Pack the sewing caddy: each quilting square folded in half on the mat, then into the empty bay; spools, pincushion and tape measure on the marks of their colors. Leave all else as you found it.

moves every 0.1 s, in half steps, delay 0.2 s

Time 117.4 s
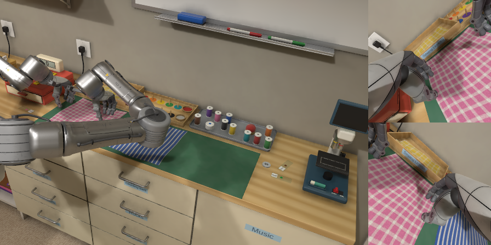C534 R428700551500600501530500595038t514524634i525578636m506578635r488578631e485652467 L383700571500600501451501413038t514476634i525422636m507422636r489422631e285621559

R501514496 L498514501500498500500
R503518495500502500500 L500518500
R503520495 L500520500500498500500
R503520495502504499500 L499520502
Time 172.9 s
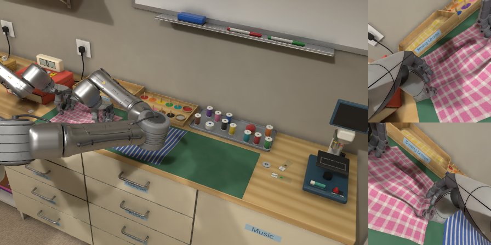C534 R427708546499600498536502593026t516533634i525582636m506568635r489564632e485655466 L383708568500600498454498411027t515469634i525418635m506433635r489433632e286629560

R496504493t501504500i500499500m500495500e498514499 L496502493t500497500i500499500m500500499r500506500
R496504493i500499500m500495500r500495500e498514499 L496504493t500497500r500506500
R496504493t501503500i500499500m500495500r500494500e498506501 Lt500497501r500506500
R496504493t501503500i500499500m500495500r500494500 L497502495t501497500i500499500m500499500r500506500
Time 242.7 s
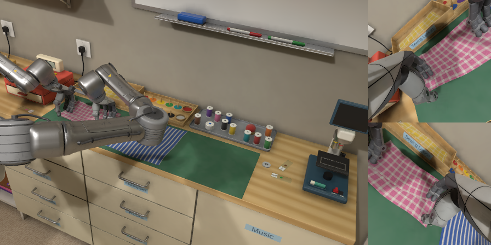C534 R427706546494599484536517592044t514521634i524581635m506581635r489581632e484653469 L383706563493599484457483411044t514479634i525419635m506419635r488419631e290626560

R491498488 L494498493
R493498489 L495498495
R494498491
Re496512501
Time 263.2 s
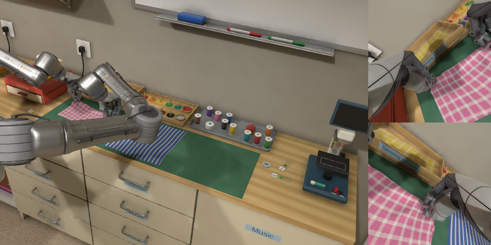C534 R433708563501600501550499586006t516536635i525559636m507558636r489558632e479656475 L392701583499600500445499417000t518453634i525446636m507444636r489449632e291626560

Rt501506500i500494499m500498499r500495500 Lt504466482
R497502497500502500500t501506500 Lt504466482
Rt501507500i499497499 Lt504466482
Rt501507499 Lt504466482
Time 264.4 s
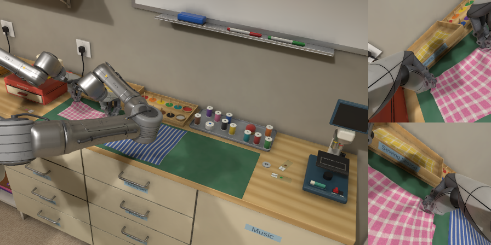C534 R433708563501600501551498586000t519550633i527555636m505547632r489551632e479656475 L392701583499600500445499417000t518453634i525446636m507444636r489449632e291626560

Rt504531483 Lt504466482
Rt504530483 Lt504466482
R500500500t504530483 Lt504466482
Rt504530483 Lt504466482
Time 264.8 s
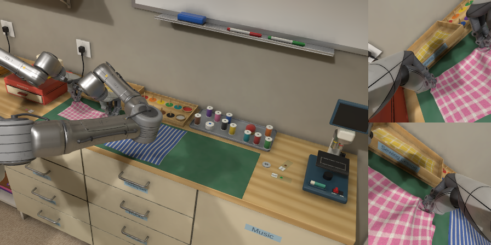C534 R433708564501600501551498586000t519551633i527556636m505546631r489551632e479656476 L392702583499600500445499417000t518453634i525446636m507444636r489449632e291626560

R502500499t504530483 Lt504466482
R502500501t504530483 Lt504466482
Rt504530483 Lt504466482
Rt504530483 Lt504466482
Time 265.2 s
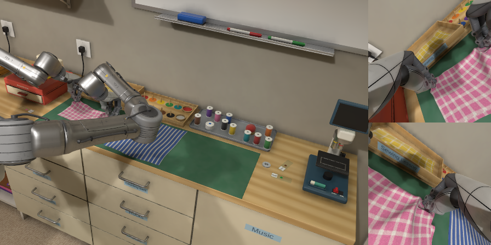C534 R433708564501600502551498586000t519551633i527556636m505546631r489551632e479656476 L392701583499600500445499417000t518453634i525446636m507444636r489449632e291626560

Rt504530483 Lt504466482
Rt504530483 Lt504466482
Rt504530483 Lt504466482
Rt504530483 Lt504466482
Rt504530483 Lt504466482
Rt504530483 Lt504466482
Rt504530483 Lt504466482
Rt504530483 Lt504466482
Rt504530483 Lt504466482
Rt504530483 Lt504466482
Rt504530483 Lt504466482
Rt504530483 Lt504466482
Rt504530483 Lt504466482
Rt504530483 Lt504466482
Rt504530483 Lt504466482
Rt504530483 Lt504466482
Rt504530483 Lt504466482
Rt504530483 Lt504466482
Rt504530483 Lt504466482
Rt504530483 Lt504466482
Rt504530483 Lt504466482
Rt504530483 Lt504466482
Rt504530483 Lt504466482
Rt504530483 Lt504466482
Rt504530483 Lt504466482
Rt504530483 Lt504466482
Rt504530483 Lt504466482
Rt504530483 Lt504466482
Rt504530483 Lt504466482
Rt504530483 Lt504466482
Rt504530483 Lt504466482
Rt504530483 Lt504466482
Rt504530483 Lt504466482
Rt504530483 Lt504466482
Rt504530483 Lt504466482
Rt504530483 Lt504466482
Rt504530483 Lt504466482
Rt504530483 Lt504466482
Rt504530483 Lt504466482
Rt504530483 Lt504466482
Rt504530483 Lt504466482
Rt504530483 Lt504466482
Rt504530483 Lt504466482
Rt504530483 Lt504466482
Rt504530483 Lt504466482
Rt504530483 Lt504466482
Rt504530483 Lt504466482
Rt504530483 Lt504466482
Rt504530483 Lt504466482
Rt504530483 Lt504466482
Rt504530483 Lt504466482
Rt504530483 Lt504466482
Rt504530483 Lt504466482
Rt504530483 Lt504466482
Rt504530483 Lt504466482
Rt504530483 Lt504466482
Rt504530483 Lt504466482
Rt504530483 Lt504466482
Rt504530483 Lt504466482
Rt504530483 Lt504466482
Rt504530483 Lt504466482
Rt504530483 Lt504466482
Rt504530483 Lt504466482
Rt504530483 Lt504466482
Rt504530483 Lt504466482
Rt504530483 Lt504466482
Rt504530483 Lt504466482
Rt504530483 Lt504466482
Rt504530483 Lt504466482
Rt504530483 Lt504466482
Rt504530483 Lt504466482
Rt504530483 Lt504466482
Rt504530483 Lt504466482
Rt504530483 Lt504466482
Rt504530483 Lt504466482
Rt504530483 Lt504466482
Rt504530483 Lt504466482
Rt504530483 Lt504466482
Rt504530483 Lt504466482
Rt504530483 Lt504466482
Rt504530483 Lt504466482
Rt504530483 Lt504466482
Rt504530483 Lt504466482
Rt504530483 Lt504466482
Rt504530483 Lt504466482
Rt504530483 Lt504466482
Rt504530483 Lt504466482
Rt504530483 Lt504466482
Rt504530483 Lt504466482
Rt504530483 Lt504466482
Rt504530483 Lt504466482
Rt504530483 Lt504466482
Rt504530483 Lt504466482
R499496498t504530483 Lt504466482
R499492498t504530483 Lt504466482
R498486499t503530484 Lt504466482
R497480497t503530484 Lt504466482
R497476495t503529484 Lt504466482
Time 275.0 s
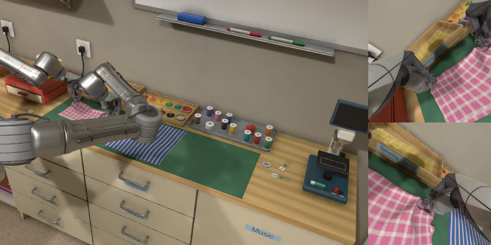C534 R433707564501600501551498586000t519552633i527556636m505546631r489551632e479655476 L392702583499600500445499417000t518453634i525446636m507444636r489449632e291626560

R497476497t503529484 Lt504466482
R497482497t503529484 Lt504466482
R499486496t499495501i498498499m502509504r500504500 Lt504466482
Rt499494501i499499499 Lt504466482
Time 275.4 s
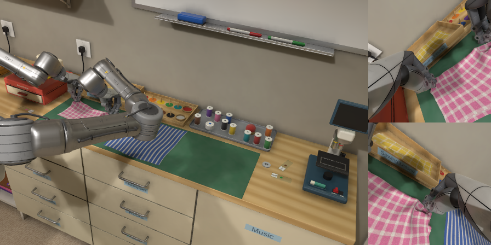C534 R433703564501600502551498586000t519552633i527557636m505546631r489551632e479653476 L392701583499600500445499417000t518453634i525446636m507444636r489449632e291626560

Rt499495500 Lt504466482
Rt500498499i499497499 Lt504466482
Rt500500499i499496499m500505502 Lt504466482
Lt504466482
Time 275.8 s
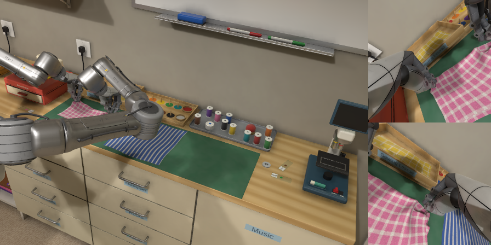C534 R433702563501600502551498586000t518549633i527558636m506549632r489555632e479652476 L392702583499600500445499417000t518453634i525446636m507444636r489449632e291626560

Rm500505503 Lt504466482
Rt500499500m500505503 Lt504466482
R497494495498498501500t499495501i499501500m500509504r500504500 Lt504466482
R495488489496496501500t497483502i500512501m500517504r500512500 Lt504466482
R493486479495496503500t495472501i502522501m500529504r500523500 Lt504466482
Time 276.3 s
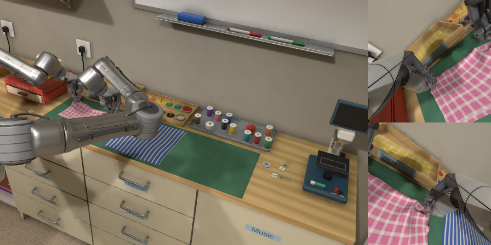C534 R433701563501600501551499586000t518548632i527558636m506550633r489555632e479652476 L392702583499600500445499417000t518453634i525446636m507444636r489449632e291626560

R491486471493494504500t496474500i500521500m500521500r500519500 Lt504466482
R487490464489492505500t497484499i499515499m500514499r500511499 Lt504466482
R485496458487492507500t499494500m500507500r500507500 Lt504466482
R484500455487494507500i499502499m500504500 Lt504466482
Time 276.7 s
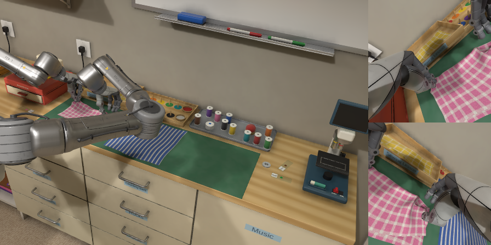C534 R430699556497600494546506589044t514519633i526581637m506578635r488577631e481650474 L392701583499600500444499417000t518453634i525446636m507444636r489449632e291626560

R485502456489494505500 Lt504466482
R486506460491494504500t500501500 Lt504466482
R487510464491494504500 Lt504466482
R491514471t500502501i499499500e502518491 Lt504466482
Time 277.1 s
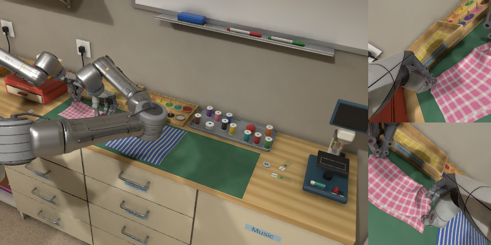C534 R427700548494599488542514590046t513519634i526582636m506581635r488581632e483650471 L392701583499600500445499417000t518453634i525446636m507444636r489449632e291626560

R495514483496496501500 Lt504466482
R497510490 Lt504466482
Lt504466482
Lt504466482
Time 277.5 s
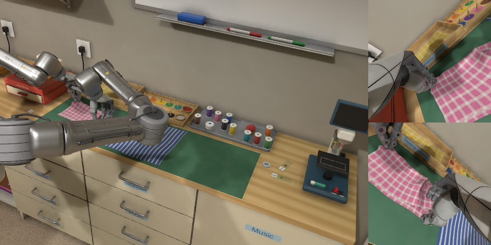C534 R426703544493599484539517590044t514521635i525581636m506581635r488581632e484653469 L392702583499600500445499417000t518453634i525446636m507444636r489449632e291626560

Lt504466482
Lt504466482
R498500499 Lt504466482
R498502499 Lt504466482
R499506498 Lt504466482
R499508498 Lt504466482
R499510498 Lt504466482
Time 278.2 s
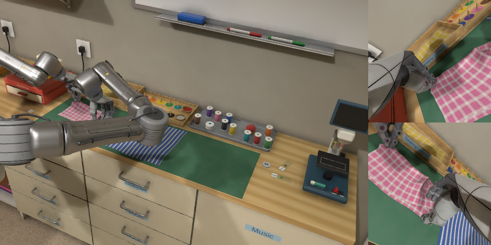C534 R426704544493599484539517590044t514521635i525581636m506581635r488581632e484653469 L392702583499600500445499417000t518453634i525446636m507444636r489449632e291626560

R498510499 Lt504466482
R497508497 Lt504466482
R497506497 Lt504466482
R499504498 Lt504466482
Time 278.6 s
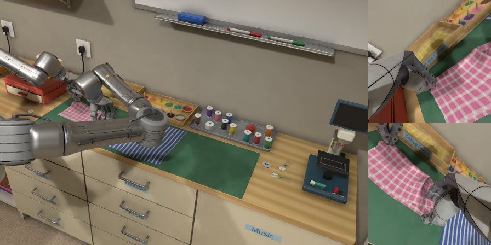C534 R426706544493598484539517590044t514521635i525581636m506581635r488581632e483654469 L392702583499600500445499417000t518453634i525446636m507444636r489449632e291626560

Rm501500500 Lt504466482
Ri500501500 Lt504466482
Lt504466482
Lt504466482
Lt504466482
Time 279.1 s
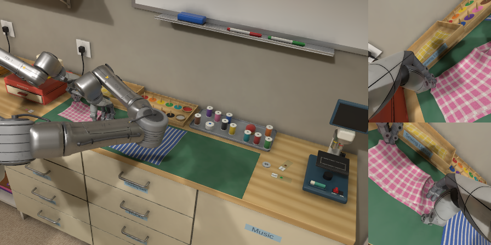C534 R426707544493599485539517590044t514521635i525581636m507581635r488581632e483655469 L392702583499600500445499417000t518453634i525446636m507444636r489449632e291626560

R499500496 Lt504466482
R496500493m500501500 Lt504466482
R495502489i501501499 Lt504466482
R494502485 Lt504466482
R494502483 Lt504466482
R493500481m500499500 Lt504466482
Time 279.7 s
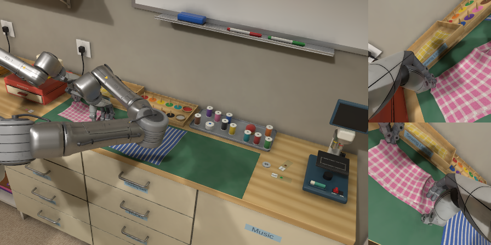C534 R425707542493599485539517590045t514521635i525582635m507582635r488581632e484655468 L392702583499600500445499417000t518453634i525446636m507444636r489449632e291626560

R493500479i499499501 Lt504466482
R493500479 Lt504466482
R493500481m499499501 Lt504466482
R491502482 Lt504466482
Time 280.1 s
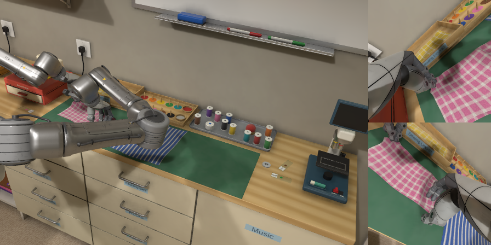C534 R424707538493599485539517590045t514521635i525582635m507581635r488581632e485655467 L392702583499600500445499417000t518453634i525446636m507444636r489449632e291626560

R491502482 Lt504466482
R491502482m500501500 Lt504466482
R493502479i500498500 Lt504466482
R493502479 Lt504466482
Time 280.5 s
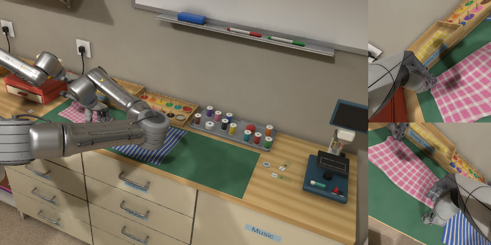C534 R422707535493599485539516590045t514521635i525582636m506581636r488581632e485655466 L392702583499600500445499417000t518453634i525446636m507444636r489449632e291626560

R493502481 Lt504466482
R493502481i500498500 Lt504466482
R494502485m501500499 Lt504466482
R495502489 Lt504466482
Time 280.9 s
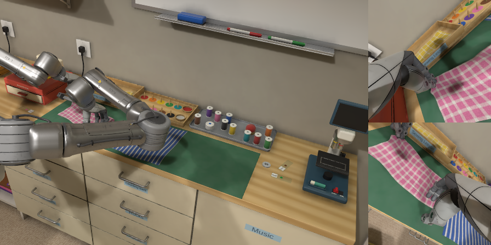C534 R421707532493599485539516590045t514521635i525582636m506582636r488581632e486655465 L392702583499600500445499417000t518453634i525446636m507444636r489449632e291626560

R496502491i500497500 Lt504466482
Lt504466482
Rm499500501 Lt504466482
Lt504466482
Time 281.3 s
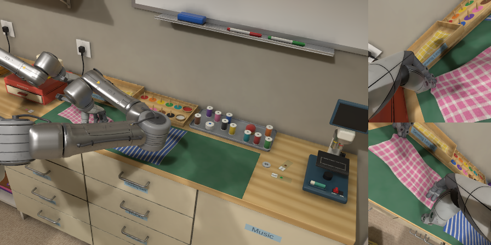C534 R420707530493599485539517590045t514521635i525581636m507582635r488581632e486655465 L392702583499600500445499417000t518453634i525446636m507444636r489449632e291626560

Ri500497499 Lt504466482
Lt504466482
Lt504466482
Ri500501500 Lt504466482
Ri500502501 Lt504466482
R499492498m501500500 Lt504466482
R499484498i500502500 Lt504466482
R502472506500502500500i500501500 Lt504466482
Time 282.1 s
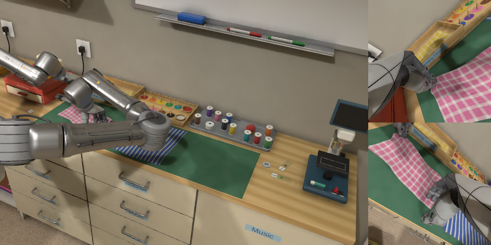C534 R420706530493599484539517590044t514521635i525580636m506581635r488581632e486655465 L392702583499600500445499417000t518453634i525446636m507444636r489449632e291626560

R504462515502504499500 Lt504466482
R509462527506506498500m499500500 Lt504466482
R514472540509510496500 Lt504466482
R518486547511510493500e490502517 Lt504466482
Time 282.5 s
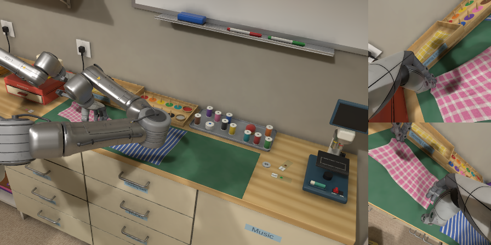C534 R422700533493599486542515590044t514521635i525581636m507581635r488581632e486651467 L392701583499600500445499417000t518453634i525446636m507444636r489449632e291626560

R517496551511510493500 Lt504466482
R517500551511510495500 Lt504466482
R517502551513510495500 Lt504466482
R518506547511510493500 Lt504466482
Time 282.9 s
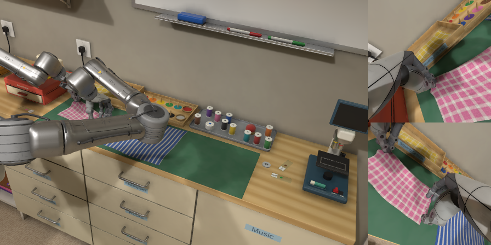C534 R425698543496600493548508587044t514521635i525581636m506581635r488582632e483651471 L392702583499600500445499417000t518453634i525446636m507444636r489449632e291626560

R515508544509508494500 Lt504466482
R512512532507506496500 Lt504466482
R509514520505504497500 Lt504466482
R504510509 Lt504466482
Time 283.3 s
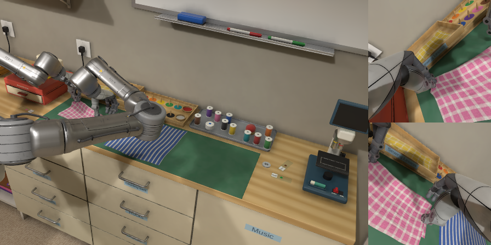C534 R430700555500600500554500584044t514521635i525581636m506581635r488582632e481651474 L392702583499600500445499417000t518453634i525446636m507444636r489449632e291626560

Lt504466482
Lt504466482
Lt504466482
Rt500502500i500499500m500499500r500499500 Lt504466482
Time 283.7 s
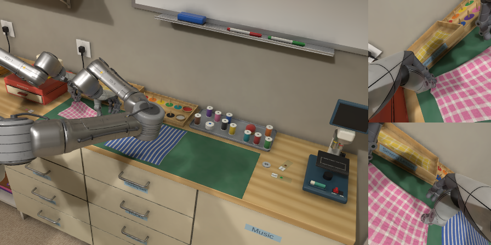C534 R430702556501600501555499584044t514521635i525581636m506581635r488582632e480652474 L392702583499600500445499417000t518453634i525446636m507444636r489449632e291626560

R500500500500502500500t501506500i500495500m500496500r500495500 Lt504466482
Ri500495500m500495500r500494500 Lt504466482
R499502502499502502500t500502500i500498500m500498500 Lt504466482
R499506502497504503500t501507498i500496499m500498499 Lt504466482
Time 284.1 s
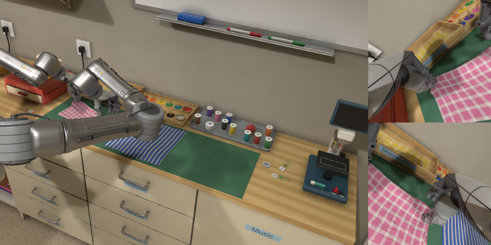C534 R430702556501600501556499583035t514526635i525577636m506577635r489577632e480652475 L392702583499600500445499417000t518453634i525446636m507444636r489449632e291626560

R501510502t500500499i500498500m500498500 Lt504466482
R501512502498504501500 Lt504466482
R500514500 Lt504466482
R499516498 Lt504466482
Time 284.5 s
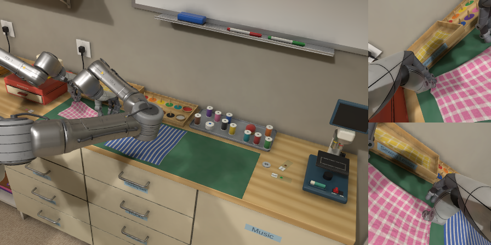C534 R430705557499600498558502581032t515527634i525575635m506575635r489576632e479653475 L392702583499600500445499417000t518453634i525446636m507444636r489449632e291626560

R499514496 Lt504466482
R497510497 Lt504466482
R498504499 Lt504466482
Lt504466482
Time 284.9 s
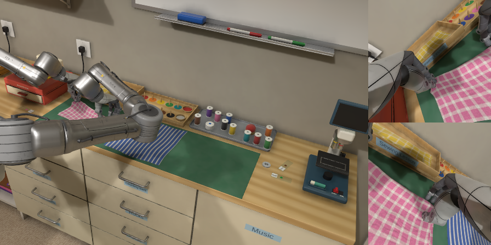C534 R430708557499600499558502581033t515526634i525575636m506575635r489576632e479655475 L392702583499600500445499417000t518453634i525446636m507444636r489449632e291626560

Lt504466482
Ri500501500 Lt504466482
Rt500499501i500499500r500498500 Lt504466482
Rt500502501i500496500m500496500r500495500 Lt504466482
Rt501506500i500495500m500495500r500494500 Lt504466482
Ri500495500m500495500r500494500 Lt504466482
Rt501506500i500495500m500495500r500495500 Lt504466482
